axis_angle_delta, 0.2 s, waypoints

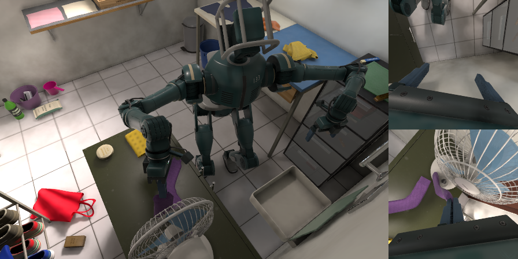R 560 -392 1094, 48 -6 -87, 84 -23 48, 3. L 359 312 919, 0 0 -100, 0 100 0, 110. Base. Camera 836 -346 1754, -59 11 -80, 18 98 -1

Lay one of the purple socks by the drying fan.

right position: -3.3 0.6 -2.0; rotation: 0.31 0.94 0.12 3.6; gripper: 0.4
left position: 0.0 0.0 0.0
base: 0.0 0.0 0.0
